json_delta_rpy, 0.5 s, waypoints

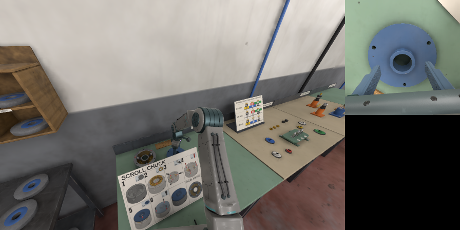R 622 64 72, 0 0 -100, -90 44 0, 80. Base. Camera 13 144 773, 85 -6 -53, -7 -100 0

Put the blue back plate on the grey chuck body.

{"arm": {"position": {"x": 2.5, "y": 2.9, "z": -43.8}, "rotation": {"roll": -0.1, "pitch": -0.1, "yaw": -0.4}}}
